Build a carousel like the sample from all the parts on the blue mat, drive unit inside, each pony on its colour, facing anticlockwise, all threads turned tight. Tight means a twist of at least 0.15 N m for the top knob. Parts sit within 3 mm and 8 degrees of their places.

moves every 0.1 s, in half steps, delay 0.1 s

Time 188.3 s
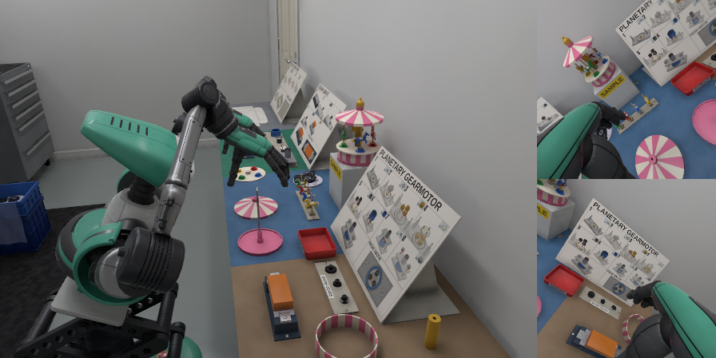C525 R488601466501600501600499507096t515488623i521606624m504606625r487607622l472604602e443606402 L474620562499600500400499493096t515512623i521394624m504394625r487393622l472396602e419619624

hold
R498496499 L498496499
R496488499e506494502 L496488499e506496500
R494476500501500498500e507486504 L496476501501500498500e507488498
R494464500e503474503 L496464501e503476499
R494460500e499466502 L494460500e499466497
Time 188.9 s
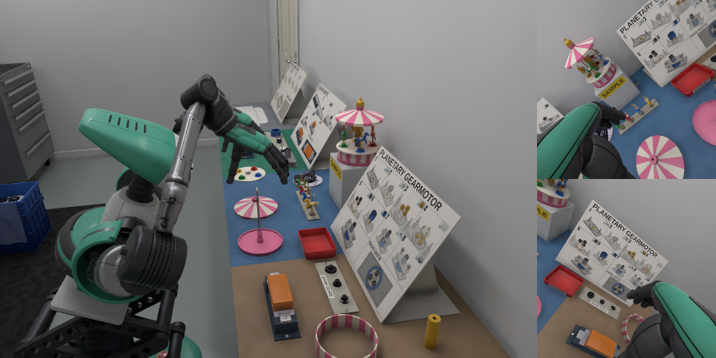C525 R487596466501600501600499507096t515488623i521606624m504606625r487607622l472604602e444603402 L474615562500600500400500493096t515512623i521394624m504394625r487393622l472396602e420617624

R496450501e495454503 L496450499e497456497
R497446501e492450504 L498446499500500500500e496452494
R498444499e494450506 L500442500e498452493
R500448500e492452506 L500448500e496454494
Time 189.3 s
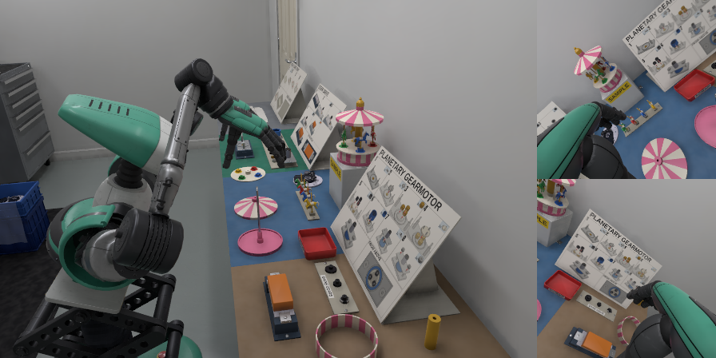C525 R486586466502600501600498507096t515488623i521606624m504606625r487607622l472604602e443593403 L473605562500600500400500493096t515512623i521394624m504394625r487393622l472396602e420607622

R500452500e491454503 L500454500e493456496
R500458500501500498500e489458501 L500460500e490458499
R500458500e490458499 L500456500e491458497
R500458500e487454500 L498456499e491456497
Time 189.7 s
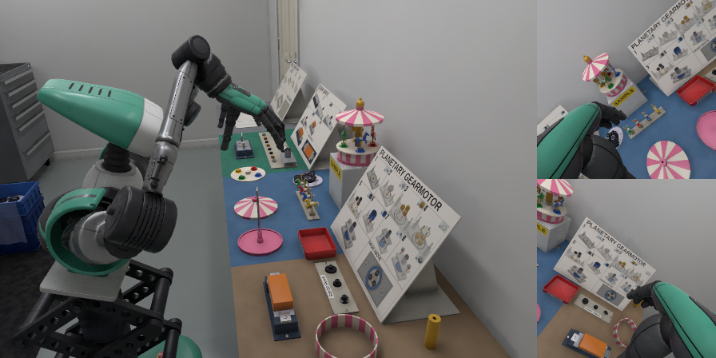C525 R486577466502600501600498507096t515488623i521606624m504606625r487607622l472604602e441584404 L473596562500600500400500493096t515512623i521394624m504394625r487393622l472396602e418598621

R500458500e487454500 L500456500e491456497
R500458500e489454503 L500458500e491458497
R500458500e491456503 L500458500e492460497
R500460500e491456501 L500460500e491460497
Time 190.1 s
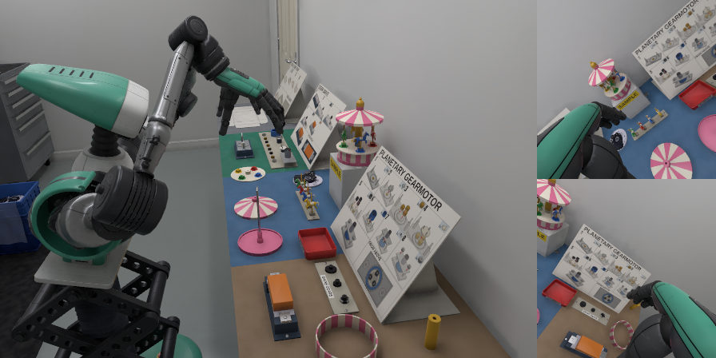C525 R486568466502600501600498507096t515488623i521606624m504606625r487607622l472604602e438575404 L473587562500600500400500493096t515512623i521394624m504394625r487393622l472396602e417589621

R500458500e489454503 L500456500e491458497
R500460500e491458503 L500460500e492460497
R500460500e492460504 L500460500e495462496
R502460501500500500500e492458504 L502460501e493462496
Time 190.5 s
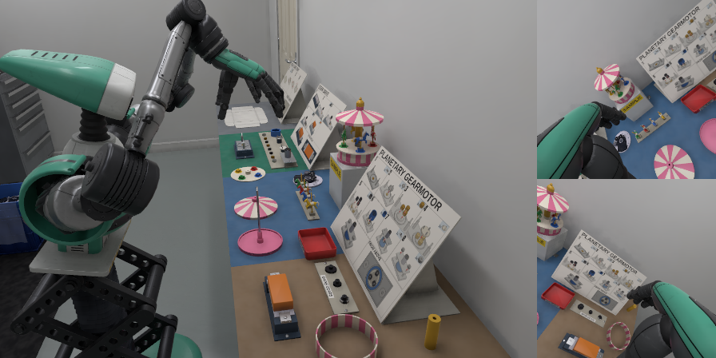C525 R486559466502600501600498507096t515488623i521606624m504606625r487607622l472604602e437566405 L473579562500600500400500493096t515512623i521394624m504394625r487393622l472396602e415581620

R502462501e491458503 L502460501e495462496
R500464500e493462502 L500464500e495466496
R500458500500500500500e492458504 L501458498e497462495
R502456501e492456504 L500456500e497460495
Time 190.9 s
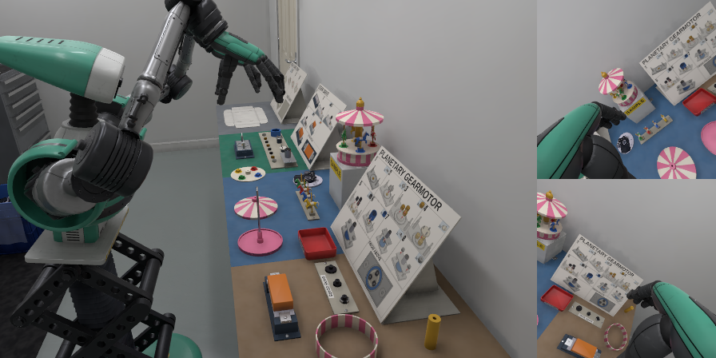C525 R487551466502600501600498507096t515488623i521606624m504606625r487607622l472604602e435557405 L473571562500600500400500493096t515512623i521394624m504394625r487393622l472396602e414573619

R503458499e492456504 L500456500e496460494
R502460501e493460502 L502460501e497462495
R502460501e494460504 L502462501e500464494
R502462501e494460504 L502462501e500466494
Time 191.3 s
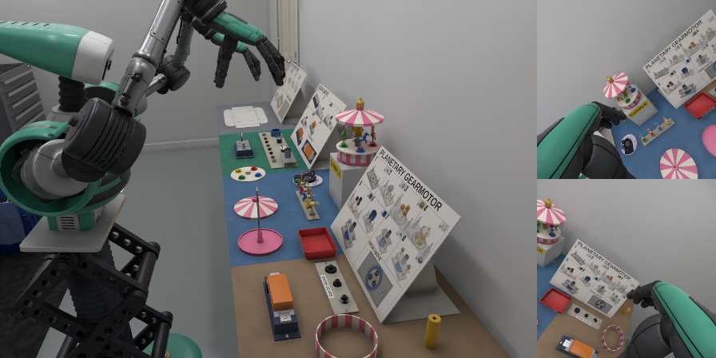C525 R487543466502600501600498507096t515488623i521606624m504606625r487607622l472604602e434549406 L474562562500600500400500493096t515512623i521394624m504394625r487393622l472396602e414565618

R501466498499500502500e497464503 L502464501e500468494
R500464500e497462503 L502464501e500468494
R502466501e496462501 L501468498499500502500e499468496
R502476501e496472499 L500476500e501476496
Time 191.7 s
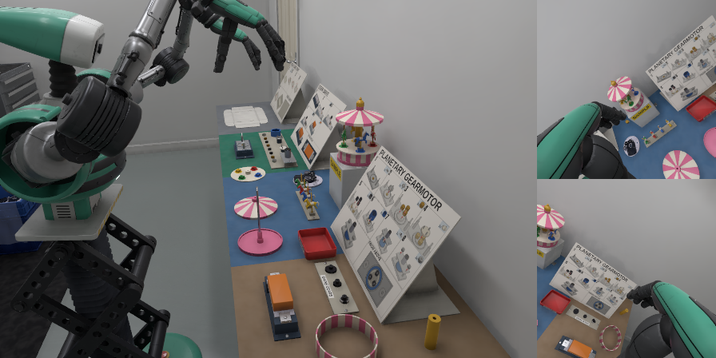C525 R487535466501600501600499507096t515488623i521606624m504606625r487607622l472604602e433541407 L474554562500600500400500493096t515512623i521394624m504394625r487393622l472396602e414559616

R503486499e500486500 L500484500e508490496
L502496501e510506495
R502498501 Le506504496
hold
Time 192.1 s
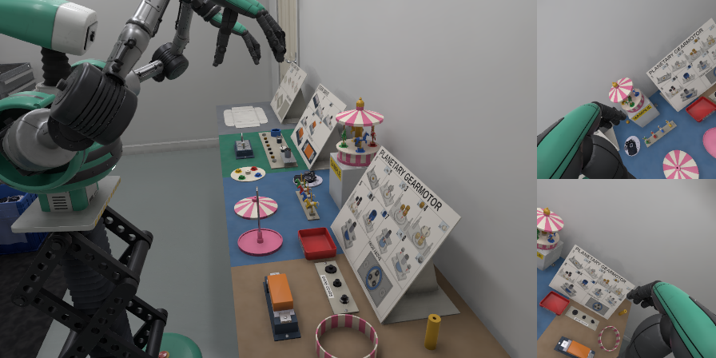C525 R488533466501600501600499507096t515488623i521606624m504606625r487607622l472604602e433539407 L474552562499600500400499493096t515512623i521394624m504394625r487393622l472396602e415558616

hold
hold
hold
Lr500502500
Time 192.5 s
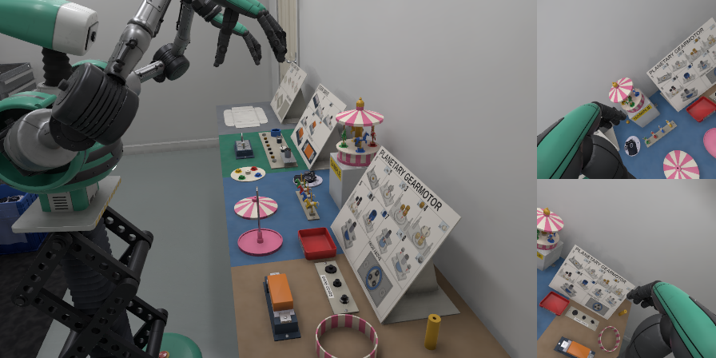C525 R488533466501600501600499507096t515488623i521606624m504606625r487607622l472604602e433539407 L474552562499600500400499493096t515512623i521394624m504394625r487393622l472396602e415558616

Li501500500m501500500r500520501l501508504
Li502500500r501551487l503537506
Li502500500m502500500r502562457l507561486
Lr502542447l506553460
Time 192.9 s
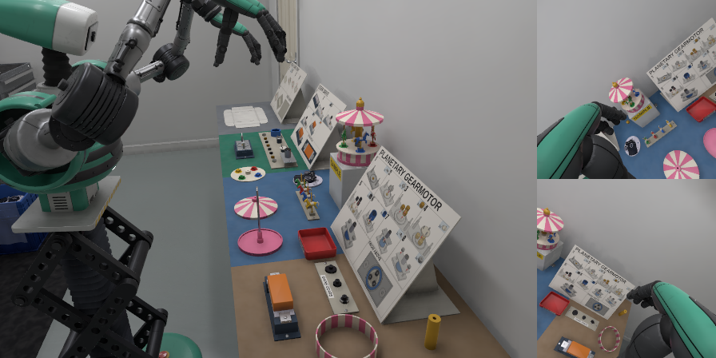C525 R488533466501600501600499507096t515488623i521606624m504606625r487607622l472604602e433539407 L474552562499600500400499493096t515512623i522395624m505394625r488432616l474421609e415558616

Lr502515463l505526456
Lr501501487l501504474
Lr500500498l500500492
L502502501t500498501i501506501m500503500r500499496l500499495
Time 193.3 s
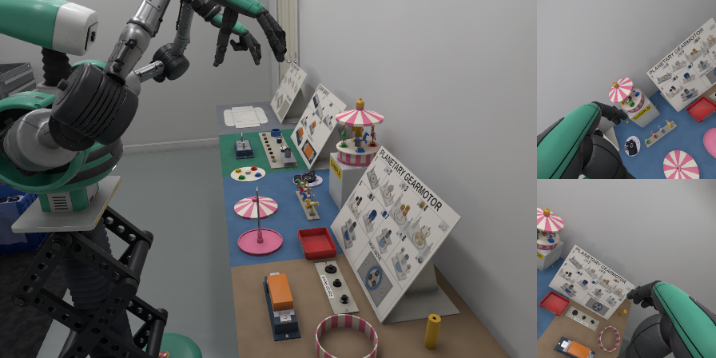C525 R488533466501600501600499507096t515488623i521606624m504606625r487607622l472604602e433539407 L474552562499600500400499493096t515512623i523394624m506394625r490461570l479461564e415558616

L509522511500508500500t500492501i501511501m500508500e478506516
L520548523498518499500t500489501i500514501m500512500e461520529
L530574537496526501500t500488501i500510500m500512500l500500499e448532537
L537590546494530500500t500495500i500504500m500505500e449548534
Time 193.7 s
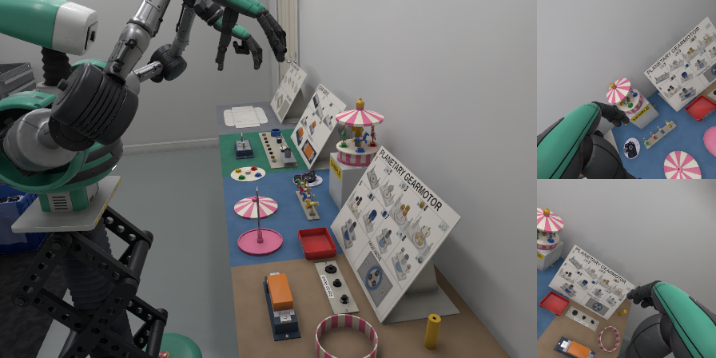C525 R488533466501600501600499507096t515488623i521606624m504606625r487607622l472604602e433539407 L477559565499600499400499501082t515503624i524408626m506404625r490460566l479461560e408561620

L543598550494534500500t500495500i500502500m500505500e450552530
L543600550494534500500m500502500
L543600550496530501500t500487501i500506500m500507500r500500498l500500498
L543596548496526499500t500498500i500501500m500501500r499500500l501500500
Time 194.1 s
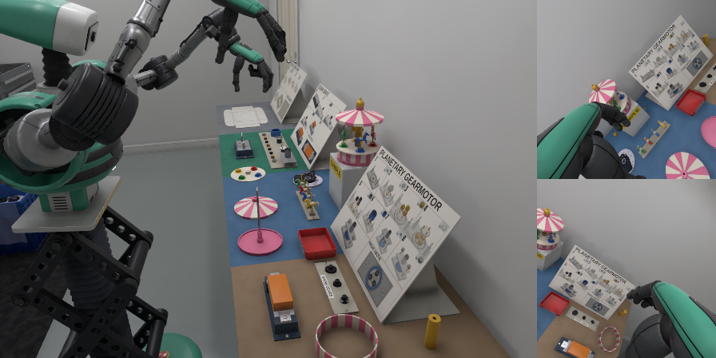C525 R488533466501600501600499507096t515488623i521606624m504606625r487607622l472604602e433539407 L485579575497600495403499524071t515497624i524411626m506410625r490460566l479461560e400571625

L541598547496518499500t500490500i500505500m500505500r500500499l500500499
L541600547498512499500t500504499i500497500m500499500r500500501l500500501
L541600547498510499500i500498500
L540600545498512499500
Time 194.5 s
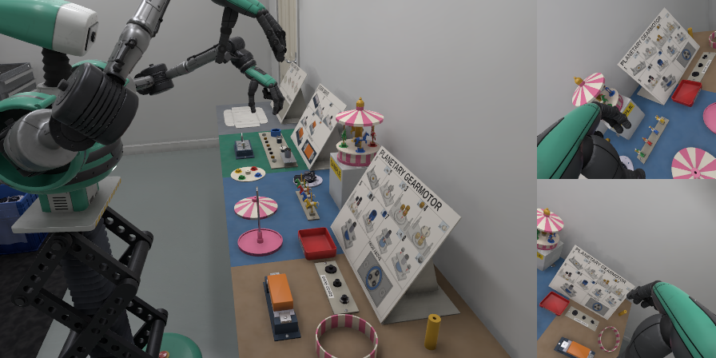C525 R488533466501600501600499507096t515488623i521606624m504606625r487607622l472604602e433539407 L494599585496600493407499536063t515491625i524413626m506413625r490460565l478461559e398576625

L540600545498512499500
L540600545498512499500
L540600545498512499500
L539598542498512499500
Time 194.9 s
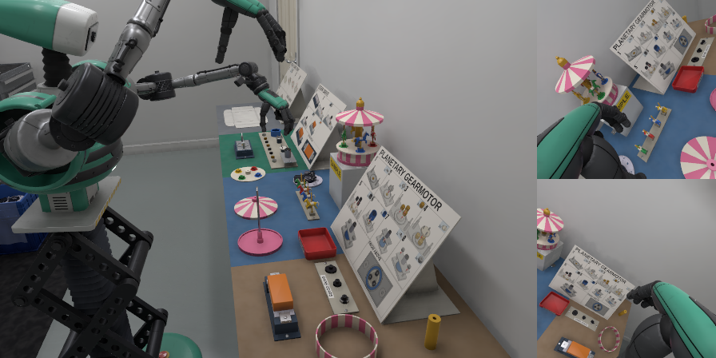C525 R488533466501600501600499507096t515488623i521606624m504606625r487607622l472604602e433539407 L502620594496600492410500544068t515495624i524412626m506412625r490460566l478461560e402583623

L532582536500510500500
L525560527500508500500e528514480
L513530513
hold
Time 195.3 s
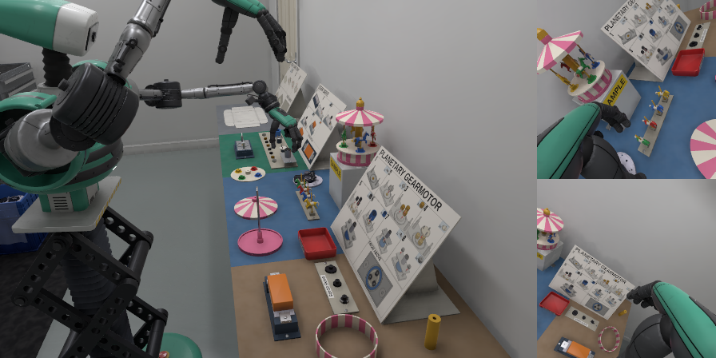C525 R488533466501600501600499507096t515488623i521606624m504606625r487607622l472604602e433539407 L508636601494599491414500551068t515495624i524412626m506412625r490460566l478461560e408587618

L498500499
L499498502
hold
hold
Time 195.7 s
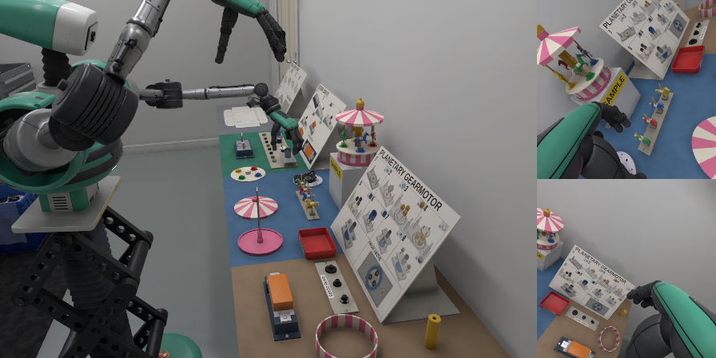C525 R488533466501600501600499507096t515488623i521606624m504606625r487607622l472604602e433539407 L508636601495599491414500550068t515495624i524412626m506412625r490460566l478461560e408587618

hold
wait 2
L498496499
hold
L500498500
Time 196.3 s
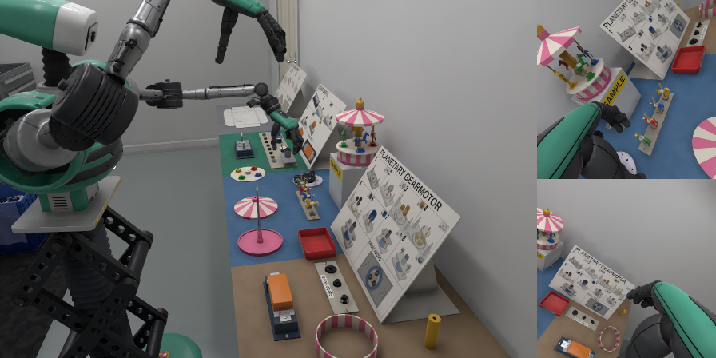C525 R488533466501600501600499507096t515488623i521606624m504606625r487607622l472604602e433539407 L508636601495599491414500550068t515495624i524412626m506412625r490460566l478461560e408587619

hold
hold
B502501501
B507504502
B515509504
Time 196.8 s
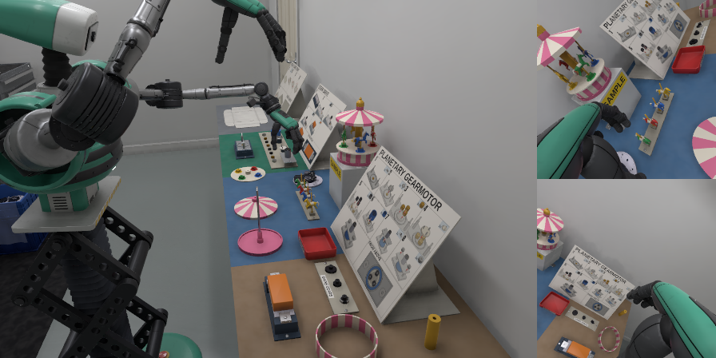C525 R488533466501600501600499507096t515488623i521606624m504606625r487607622l472604602e434539408 L508636601495599491414500550068t515495624i524412626m506412625r490460566l478461560e409587619

B523514506
B529517508
B534520509
B536522510
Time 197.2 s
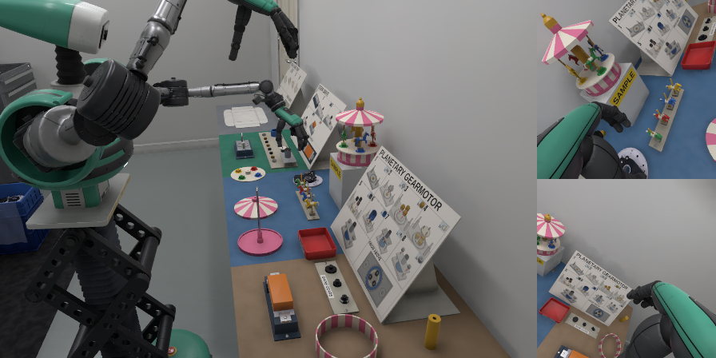C525 R498533475501600501600499509096t515488623i521606624m504606625r487607622l472604602e447539416 L516636610495599491413500549068t515495624i524412626m506412625r490460566l478461560e417587627

B537522510
B535521510
B532519509
B527516508
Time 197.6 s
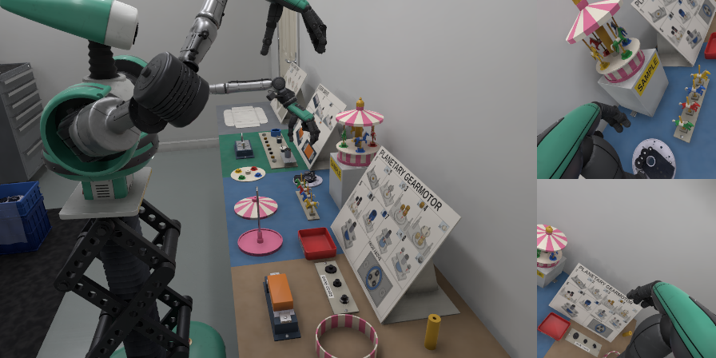C525 R513533489501600501599499512096t515488623i521606624m504606625r487607622l472604602e463539428 L527636625495599491411500546068t515495624i524412626m506412625r490460566l478461560e427587638

B521512506
B512508504
hold
hold
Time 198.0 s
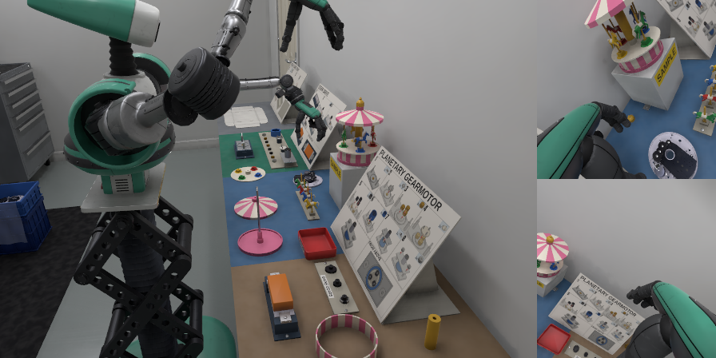C525 R521533497500600500599500513096t515488623i521606624m504606625r487607622l472604602e469539434 L533637632495599491411500545068t515495624i524412626m506412625r490460566l478461560e431587643

hold
hold
hold
hold
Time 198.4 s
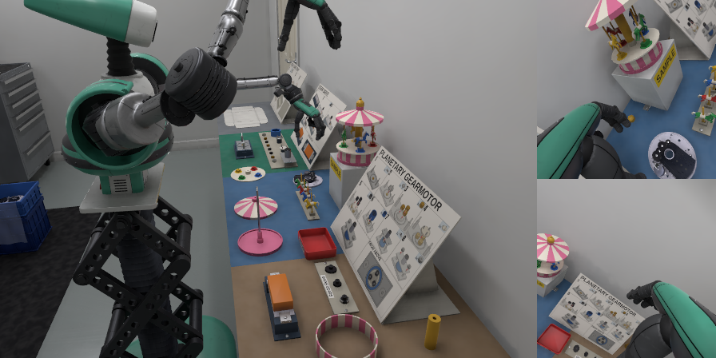C525 R520533496501600501599499513096t515488623i521606624m504606625r487607622l472604602e469539433 L532636632496599491411500545068t515495624i524412626m506412625r490460566l478461560e430587643

hold
hold
hold
hold
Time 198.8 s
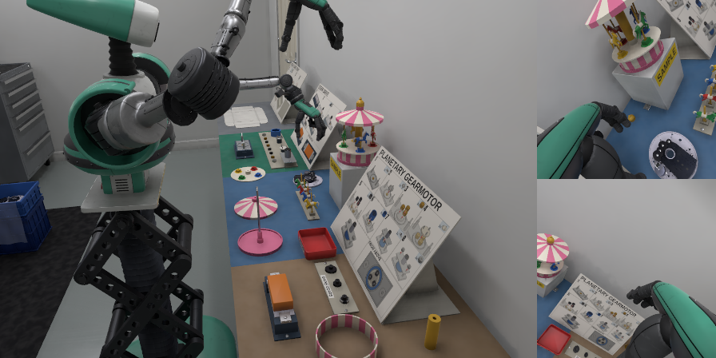C525 R520533496501600501599499513096t515488623i521606624m504606625r487607622l472604602e469539433 L532636632495599491411500545068t515495624i524412626m506412625r490460566l478461560e431587643

L502528501
L502560501
L502592501
L502604501
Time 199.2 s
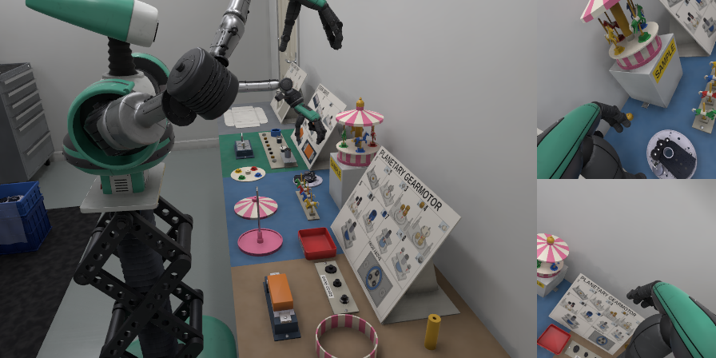C525 R520533496501600501599499513096t515488623i521606624m504606625r487607622l472604602e469539433 L532646632495599491411500545068t515495624i524412626m506412625r490460566l478461560e431591641

L500594500
L498570499
L500538500
hold
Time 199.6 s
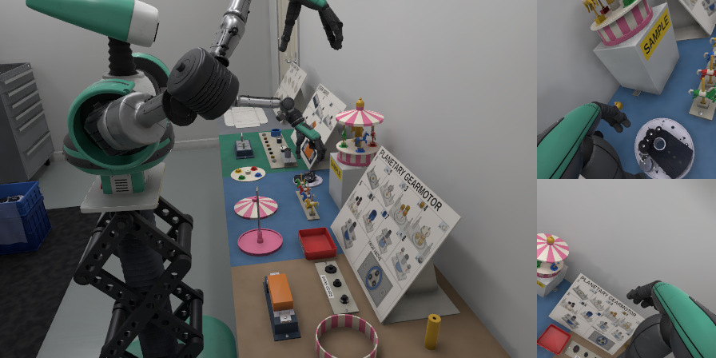C525 R520533496501600501599499513096t515488623i521606624m504606625r487607622l472604602e469539433 L532661632495599491411500545068t515495624i524412626m506412625r490460566l478461560e433597638

hold
hold
L501510496500510500500
L502524494500516500500
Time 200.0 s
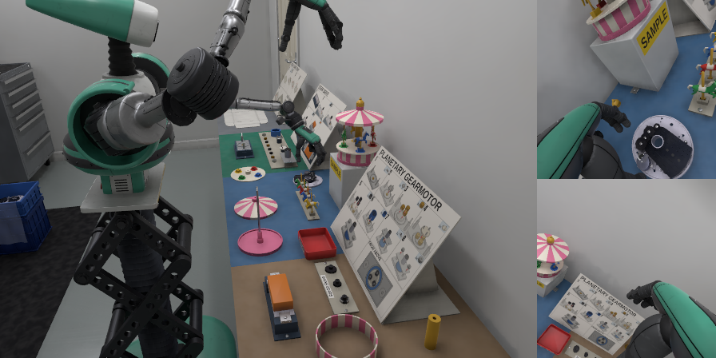C525 R520533496501600501599499513096t515488623i521606624m504606625r487607622l472604602e469539433 L532662632495599491411500545068t515495624i524412626m506412625r490460566l478461560e434597637

L504542495500514500500
L503554499500508500500
L501552498
L500538500500502500500
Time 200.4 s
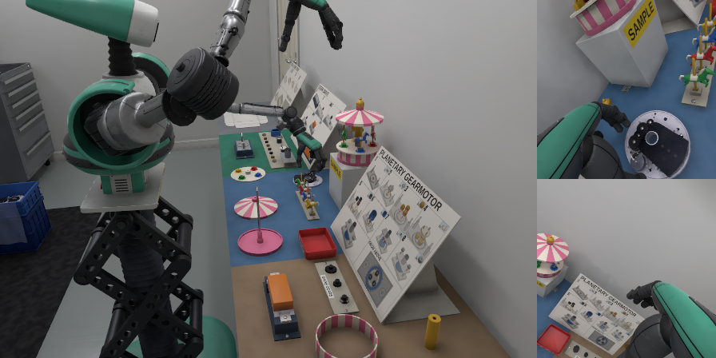C525 R520533496501600501599499513096t515488623i521606624m504606625r487607622l472604602e469539433 L533671631494599491415500553068t515495624i524412626m506412625r490460566l478461560e439601631

L500520500
hold
hold
hold
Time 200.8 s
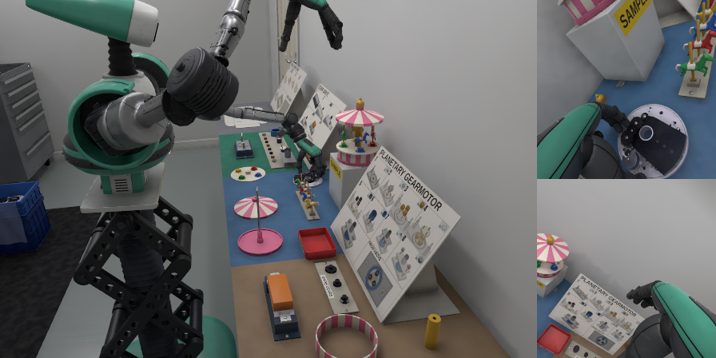C525 R520533496501600501599499513096t515488623i521606624m504606625r487607622l472604602e469539433 L533675631495599491416500553068t515495624i524412626m506412625r490460566l478461560e440602630

hold
L497502501
L499502502m500499500
hold
L500502500m500499500
hold
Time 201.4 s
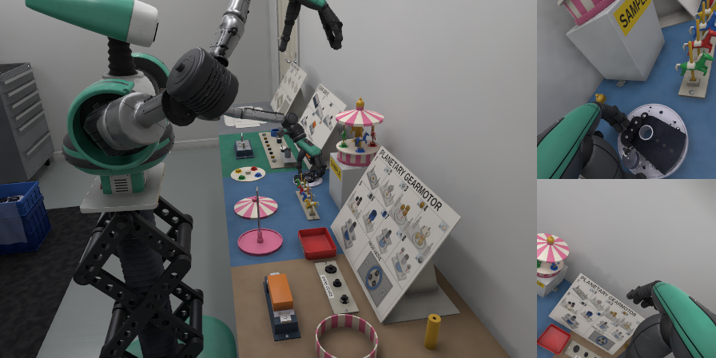C525 R520533496501600501599499513096t515488623i521606624m504606625r487607622l472604602e469539433 L533675631495599491415500553068t515495624i524412626m506411625r490460566l478461560e440602630

hold
Lt500494501i500504500m500505501
hold
Lt500495500i500504500
Lt500497500i500504500m500505500
Lt500497500i500504500m500505500
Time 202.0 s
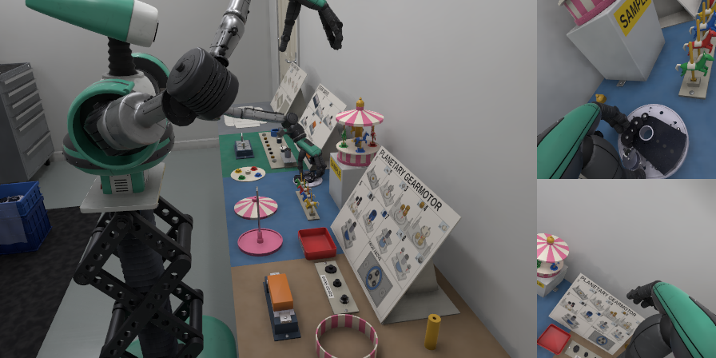C525 R520533496501600501599499513096t515488623i521606624m504606625r487607622l472604602e469539433 L533675631495599491415501553057t515488625i524417626m506416625r490460566l478461560e440602630

Lt500497500i500505500m500505500
Lt500497500i500505500m500505500
Lt499496500i500505500m500505500
Li500499500m500505500
Lt500501500i500499500m500505500
Lm500505500
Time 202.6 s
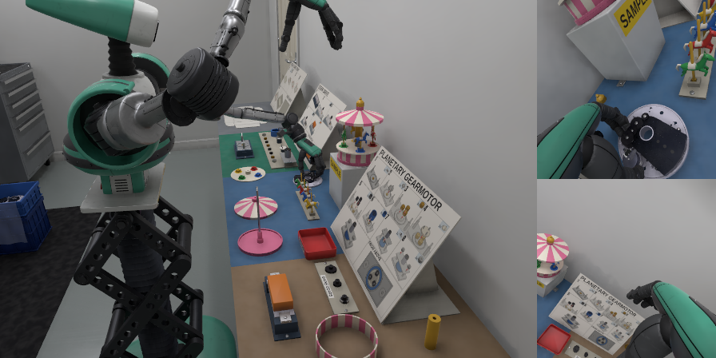C525 R520533496501600501599499513096t515488623i521606624m504606625r487607622l472604602e469539433 L533675631495599491415500553050t515486625i524419626m507422625r490460566l478461560e440602630

Lm500505500
Lm500502500
Lt500492499i500504499m500503499r500500499l501500499
Lt501484498i499507499m499506498r500500497l501500497
Lt501479496i499510499m499509498
Lr500500497l501500497
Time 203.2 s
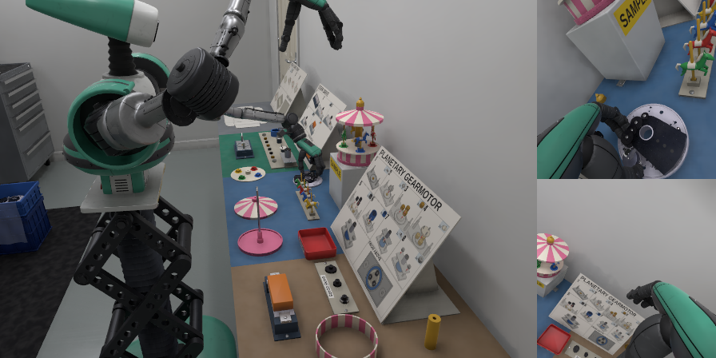C525 R520533496501600501599499513096t515488623i521606624m504606625r487607622l472604602e469539433 L533675631495599491415500553045t516483624i523421625m506425624r490460563l479461557e440602630

Lt501480496i500511499m500511498r500500497l500500498
Ll500500498
Lr500500497l500500498
Lt500480496l500499498
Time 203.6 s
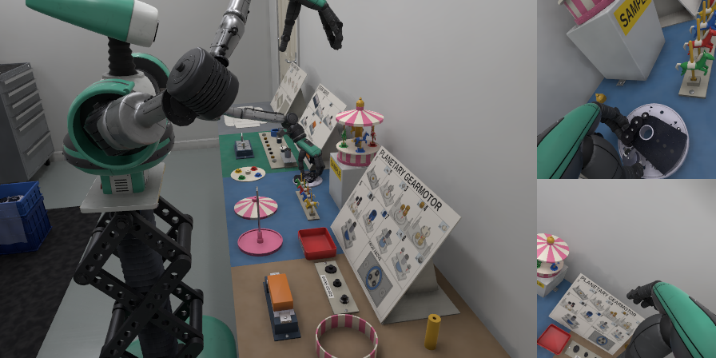C525 R520533496501600501599499513096t515488623i521606624m504606625r487607622l472604602e469539433 L533675631495599491415500553044t516483624i523422625m506426625r490460560l479460555e440602630

L498490499r500499497l500499498
L498468499
L493438496l500499498e470472539
L480412485t502480496r500499498
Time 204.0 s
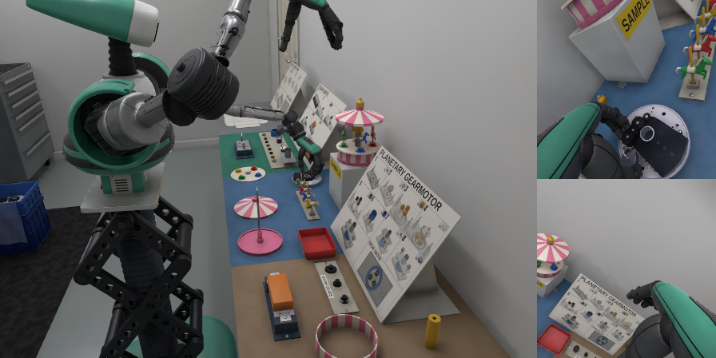C525 R520533496501600501599499513096t515488623i521606624m504606625r487607622l472604602e469539433 L532669631495599491415500553043t514483624i524422625m506426625r490459558l478459552e437599633

L465400472
L459398459
L464408444t503480496r499498499
L471420427500502500500
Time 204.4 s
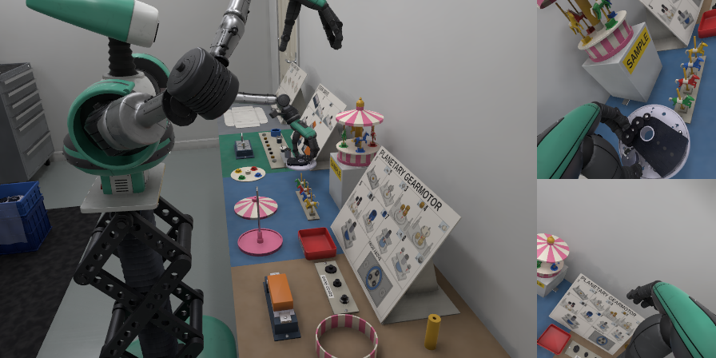C525 R520533496501600501599499513096t515488623i521606624m504606625r487607622l472604602e469539433 L525650623495600492415500553043t514483624i524422625m506426625r490458556l478459551e426592644

L481430412498504499500
L486436403497504501500
L488444395497504501500e511486499
L487448393499504502500
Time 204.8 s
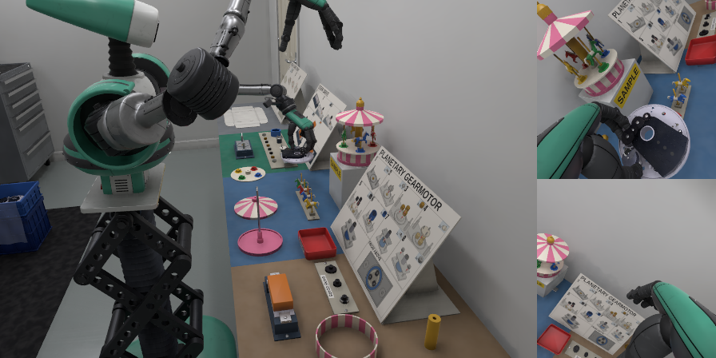C525 R520533496501600501599499513096t515488623i521606624m504606625r487607622l472604602e469539433 L522637604495599491417500555043t515483624i524422625m506426625r490457556l478459551e424588646

L485454392500504500500
L483460391500504500500
L479468390498504499500
L478474389497504501500
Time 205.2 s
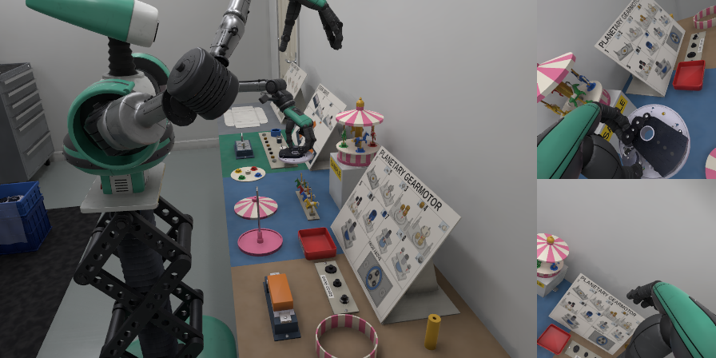C525 R520533496501600501599499513096t515488623i521606624m504606625r487607622l472604602e469539433 L518628582494600492418500558043t515483624i524422625m506426625r490457556l478459551e430588643

L476480389
L476484387500502500500e543506472
L475490384500502500500e547506465
L473492384
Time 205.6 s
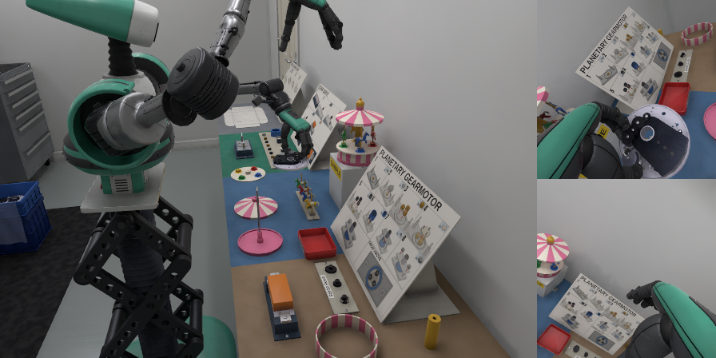C525 R520533496501600501599499513096t515488623i521606624m504606625r487607622l472604602e469539433 L513625559494599492419500559043t515483624i524422625m506426625r490457556l478459551e439590637

L473494386498502499500
L473492386
L475492397500502500500
L479494417500502500500
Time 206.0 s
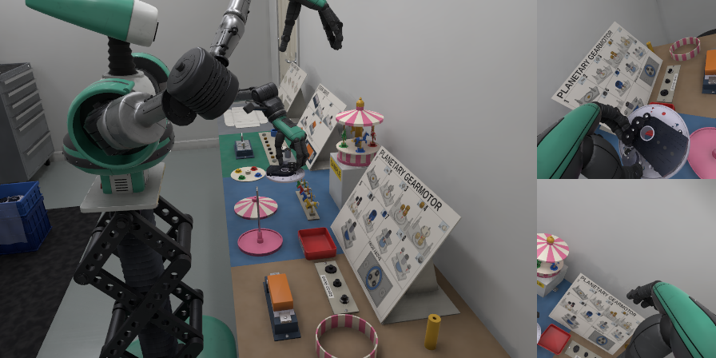C525 R520533496501600501599499513096t515488623i521606624m504606625r487607622l472604602e469539433 L508624535494599492420500560043t515483624i524422625m506426625r490457556l478459551e449593626

L488496448
L495496477
L497498495t504480496i498510498
hold
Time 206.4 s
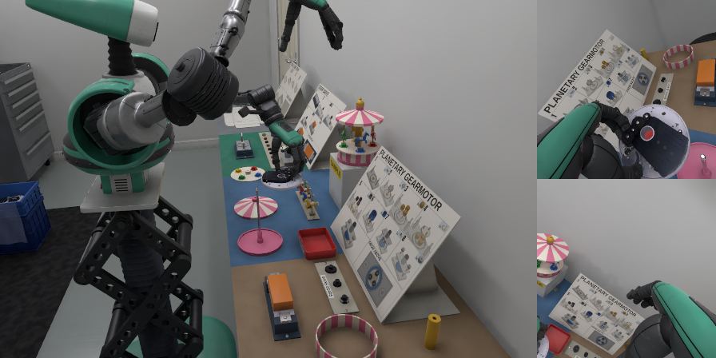C525 R520533496501600501599499513096t515488623i521606624m504606625r487607622l472604602e469539433 L506623528494599492420500560043t515483624i524422625m506426625r490457556l478459551e452593622

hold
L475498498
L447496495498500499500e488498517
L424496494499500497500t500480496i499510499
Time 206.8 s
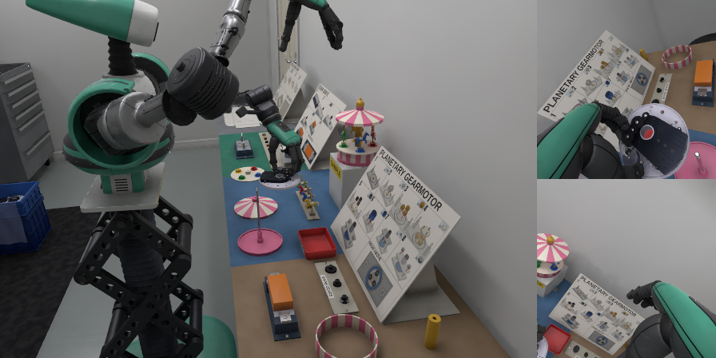C525 R520533496501600501599499513096t515488623i521606624m504606625r487607622l472604602e469539433 L501623528494599491420500560043t517483624i523422625m506427625r490457556l478459551e451593624

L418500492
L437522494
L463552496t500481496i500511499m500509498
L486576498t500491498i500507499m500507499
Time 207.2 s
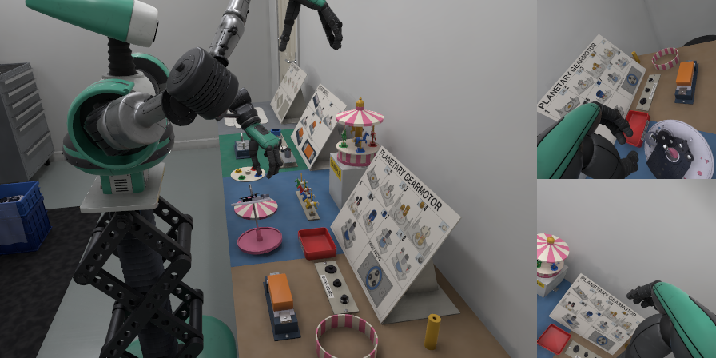C525 R520533496501600501599499513096t515488623i521606624m504606625r487607622l472604602e469539433 L489628527495599491420502560014t517464621i522432624m506436623r490457556l478459551e447596627

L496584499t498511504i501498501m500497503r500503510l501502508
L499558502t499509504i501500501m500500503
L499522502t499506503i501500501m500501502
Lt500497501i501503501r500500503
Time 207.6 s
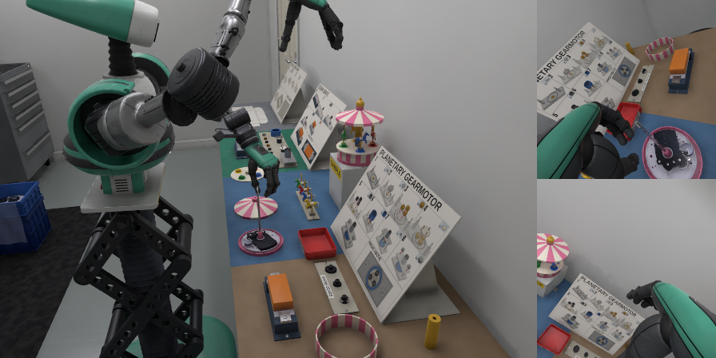C525 R520533496501600501599499513096t515488623i521606624m504606625r487607622l472604602e469539433 L488639527495599491420501560019t515470624i524434625m506438625r490460565l479461559e444601627

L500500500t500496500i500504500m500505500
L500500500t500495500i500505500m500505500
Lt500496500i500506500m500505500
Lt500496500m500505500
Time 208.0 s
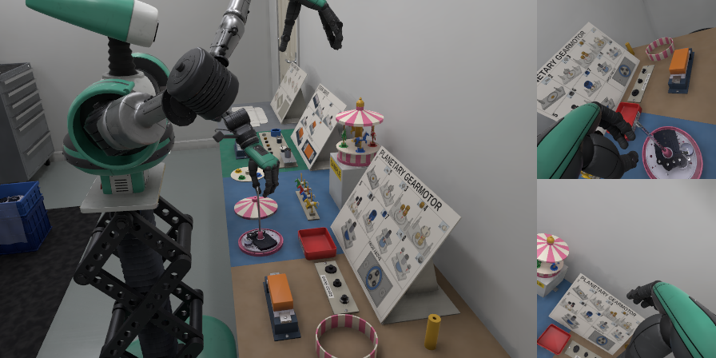C525 R520533496501600501599499513096t515488623i521606624m504606625r487607622l472604602e469539433 L488640527495599491420501560008t515464624i524439625m506444625r490460566l479461559e444601627

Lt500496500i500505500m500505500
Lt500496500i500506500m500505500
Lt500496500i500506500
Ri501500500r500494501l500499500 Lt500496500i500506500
